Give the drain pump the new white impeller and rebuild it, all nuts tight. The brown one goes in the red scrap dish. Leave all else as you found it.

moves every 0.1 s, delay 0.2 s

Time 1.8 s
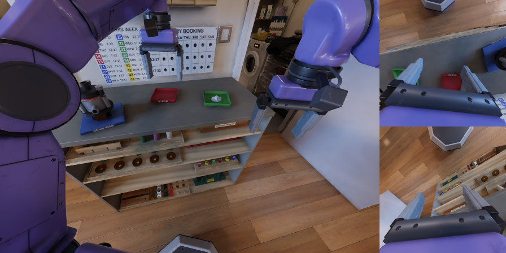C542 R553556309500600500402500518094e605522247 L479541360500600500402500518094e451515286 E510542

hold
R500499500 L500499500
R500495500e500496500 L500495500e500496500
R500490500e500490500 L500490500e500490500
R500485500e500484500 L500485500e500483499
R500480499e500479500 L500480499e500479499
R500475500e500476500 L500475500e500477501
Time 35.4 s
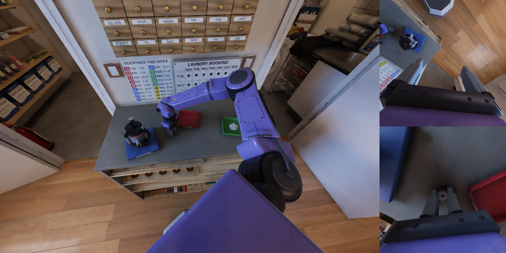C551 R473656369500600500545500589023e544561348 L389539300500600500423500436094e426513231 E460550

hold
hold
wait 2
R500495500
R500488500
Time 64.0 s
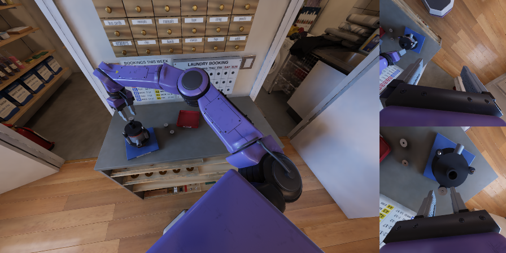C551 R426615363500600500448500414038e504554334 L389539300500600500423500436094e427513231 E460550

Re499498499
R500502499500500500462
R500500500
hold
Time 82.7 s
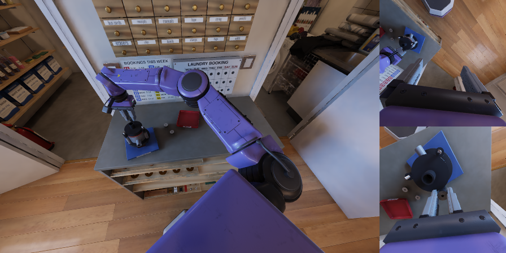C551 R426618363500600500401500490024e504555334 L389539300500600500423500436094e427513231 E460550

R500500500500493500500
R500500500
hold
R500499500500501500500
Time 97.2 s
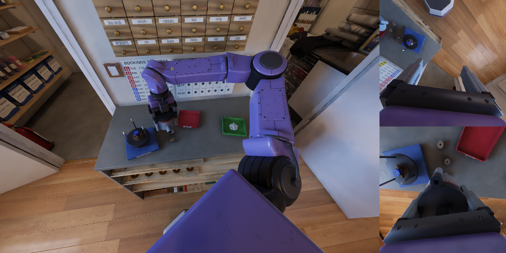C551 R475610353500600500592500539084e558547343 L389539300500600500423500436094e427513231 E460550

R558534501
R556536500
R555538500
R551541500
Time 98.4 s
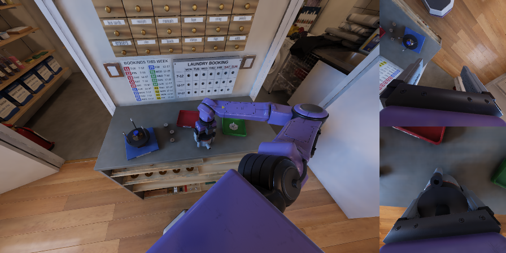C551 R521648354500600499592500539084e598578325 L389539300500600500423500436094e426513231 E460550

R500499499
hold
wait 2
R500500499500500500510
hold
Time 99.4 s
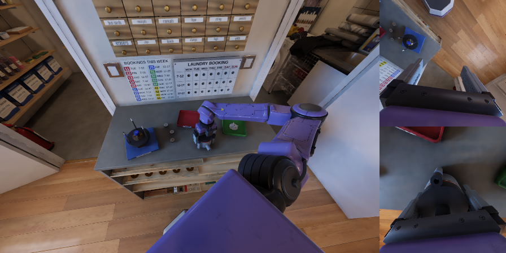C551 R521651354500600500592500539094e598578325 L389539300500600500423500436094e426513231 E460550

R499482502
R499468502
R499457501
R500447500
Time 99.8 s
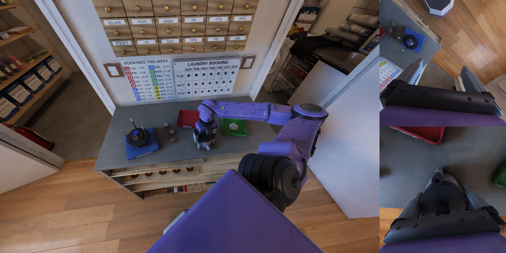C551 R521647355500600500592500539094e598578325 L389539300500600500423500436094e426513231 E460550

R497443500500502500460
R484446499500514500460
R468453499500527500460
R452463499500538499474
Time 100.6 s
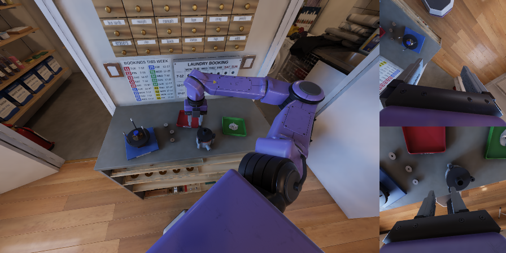C551 R504616354501600500600499496038e588563334 L389539300500600500423500436094e427513231 E460550

R434488497499541501500
R433490497500542501500
R432491497500542501500
R432493497500542501500
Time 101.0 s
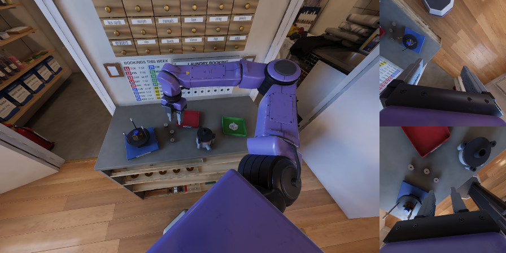C551 R481611354501600500586499449038e567551342 L389538300500600500423500436094e426513231 E460550

R432495497500542501500
R433498498500542501500
R433500498501541501500
R437505498501541501500
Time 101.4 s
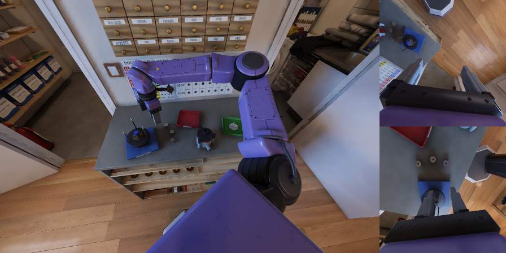C551 R458608352501600499550499413038e544547344 L389539300500600500423500436094e427513231 E460550

R442509498501541501500
R456515499500542501500
R469517500500540501500
R484514501501528501500
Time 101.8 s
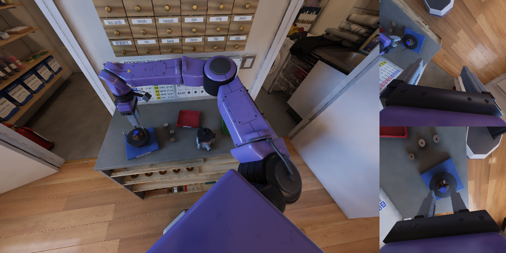C551 R437610352501600500503500400038e522549341 L389539300500600500423500436094e427513231 E460550

R494508501501514501500
R499502501
hold
hold
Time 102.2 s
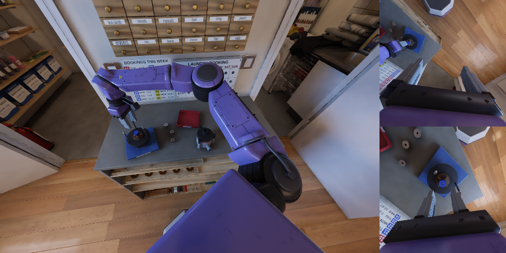C551 R431614351500600500472500404038e513552339 L389539300500600500423500436094e427513231 E460550

R500511501
R500522501
R500534501
R500537500
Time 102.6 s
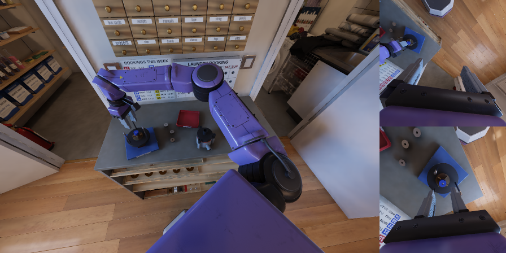C551 R431615352500600500472500404038e514553339 L389539300500600500423500436094e426513231 E460550

R500536500
R500530499
R500522500
R500515500
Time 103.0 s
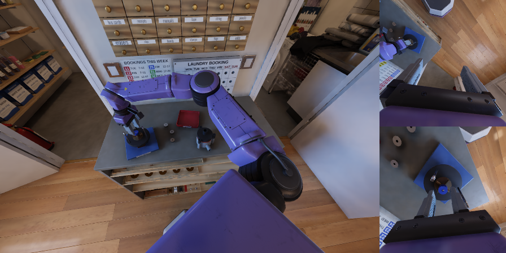C551 R431628352500600500472500404038e513559340 L389539300500600500423500436094e426513231 E460550

hold
R500503500500500500462
hold
hold
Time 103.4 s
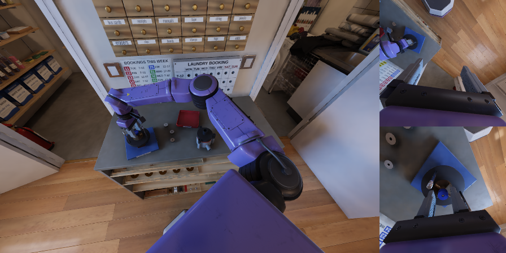C551 R431633352500600500472500404035e512562341 L389539300500600500423500436094e426513231 E460550

hold
R500500500500496500500
R500500500500475500500
R500500500500451500500
R500500500500433500500
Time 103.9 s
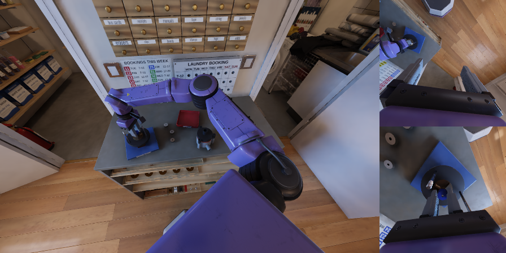C551 R431633352500600500473500404023e512562341 L389539300500600500423500436094e426513231 E460550

R500500500500427500500
R500500500500426500500
R500500500500425500500
R500500500500426500500
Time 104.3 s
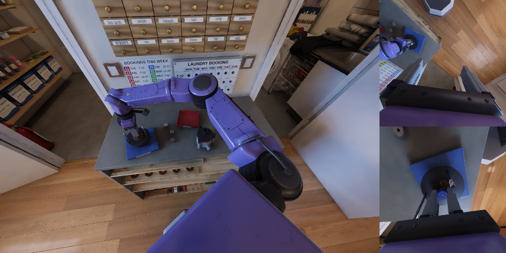C551 R431633352500600500539500408023e512561341 L389539300500600500423500436094e426513231 E460550

R500500500500426500500
R500500500500426500500
R500500500500426500500
R500500500500426500500
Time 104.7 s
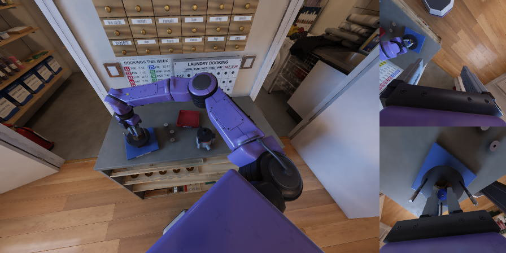C551 R431633352500600500596500472023e512560340 L389539300500600500423500436094e426513231 E460550

R501500500500426500500
R501500500500425500500
R501500500500425500500
R501500500500426500500
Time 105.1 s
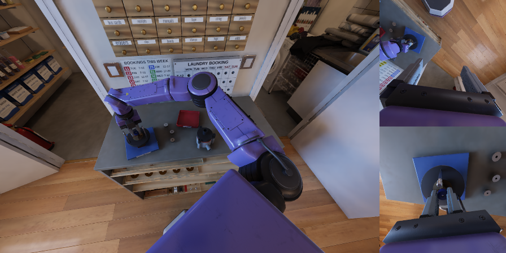C551 R431633352500600500582500557023e511559340 L389539300500600500423500436094e426513231 E460550

R501500500500426500500
R501500500500426500500
R501500500500426500500
R501500500500426500500
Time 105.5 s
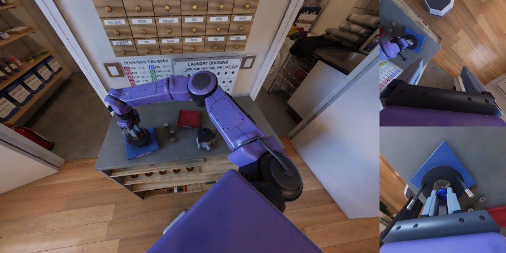C551 R431633352500600500507500600023e512559340 L389539300500600500423500436094e427513231 E460550

R500500500500426500500
R500499500500425500500
R500499500500425500500
R501499500500426500500
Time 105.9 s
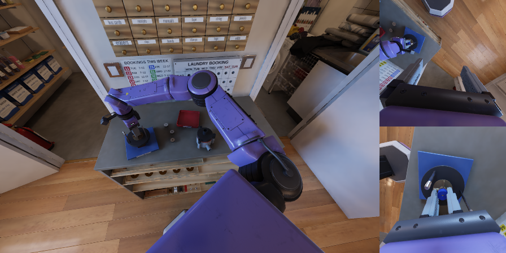C551 R431633352500600500426500568023e512558340 L389539300500600500423500436094e427513231 E460550

R501499500500426500500
R501499500500426500500
R500499500500430500500
R500499500500451500500
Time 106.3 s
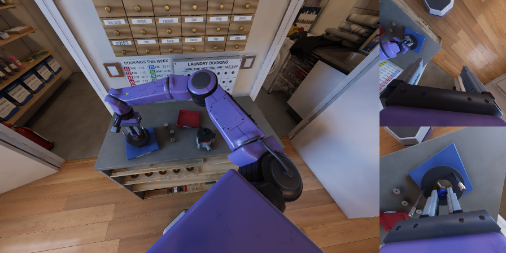C551 R431633352500600500401500485023e512558340 L389539300500600500423500436094e427513231 E460550

R500499500500479500514
R500500500500517500500
R500500500500548500500
R501500500500567500500
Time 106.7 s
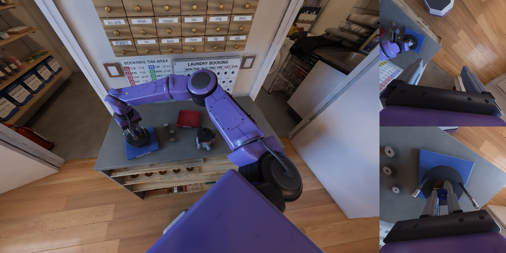C551 R430633352500600500430500429025e511558339 L389539300500600500423500436094e426513231 E460550

R501500500500574500500
R501500500500574500500
R500500500500575500500
R500500500500574500500
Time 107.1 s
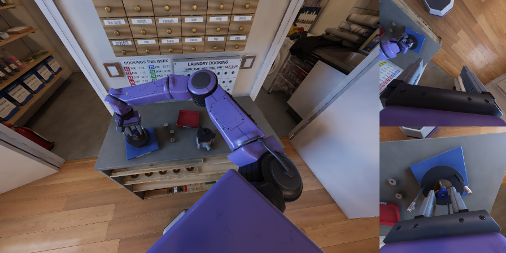C551 R431633352500600500401500487037e512558340 L389539300500600500423500436094e427513231 E460550

R500500500500574500500
R500500500500574500500
R500500500500575500500
R500500499500575500500
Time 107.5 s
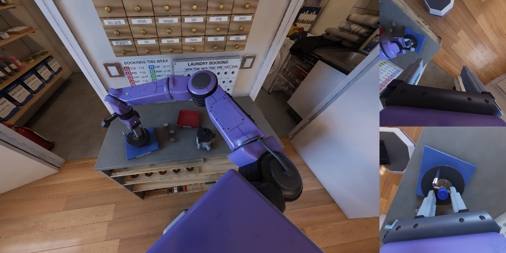C551 R431633352500600500428500569037e512558340 L389539300500600500423500436094e427513231 E460550

R500500499500575500500
R500499500500574500500
R500499500500574500500
R500500500500574500500
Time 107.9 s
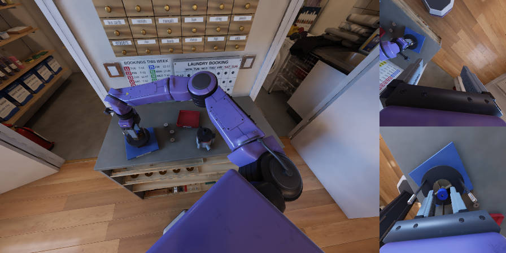C551 R431633352500600500509500600037e512559340 L389539300500600500423500436094e426513231 E460550

R500500500500574500500
R500500500500575500500
R500500500500575500500
R500500499500575500500
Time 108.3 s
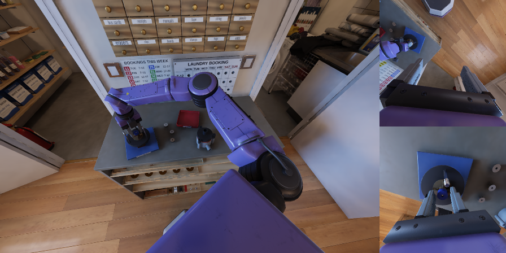C551 R431633352500600500583500555037e512560340 L389539300500600500423500436094e426513231 E460550

R500500500500574500500
R500500500500574500500
R500500500500570499500e500499499
R500500500500550499500
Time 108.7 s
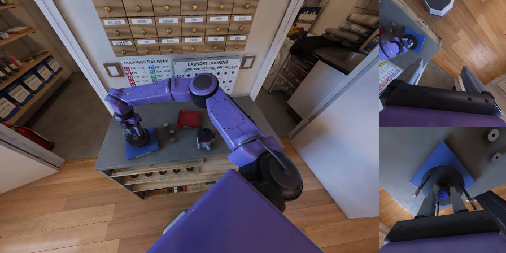C551 R431633352499600500595501469037e512561341 L389539300500600500423500436094e426513231 E460550

hold
R500500500500507500500
hold
hold
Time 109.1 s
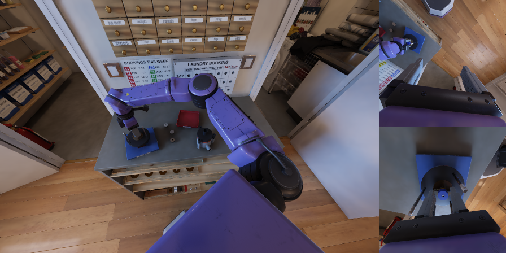C551 R431633352500600500556500417037e512561341 L389539300500600500423500436094e427513231 E460550

R500499500500475500462
R500499499500450500500
R500499499500430500500
R500499499500426500500
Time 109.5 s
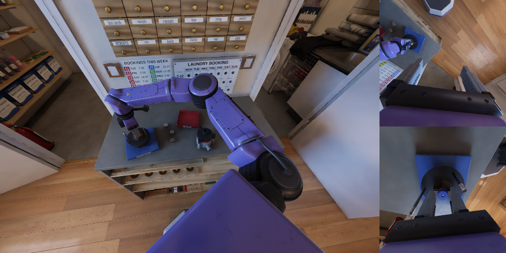C551 R431633352500600500560500420026e512561341 L389539300500600500423500436094e426513231 E460550

R500499499500426500500
R501499499500425500500
R501499499500425500500
R501499499500425500500
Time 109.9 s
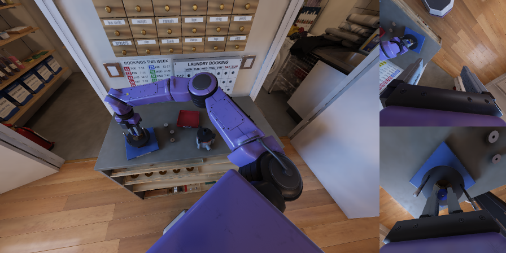C551 R431633352500600500600500493024e512560340 L389539300500600500423500436094e427513231 E460550

R501499499500426500500
R501499499500426500500
R501499499500426500500
R501499499500425500500
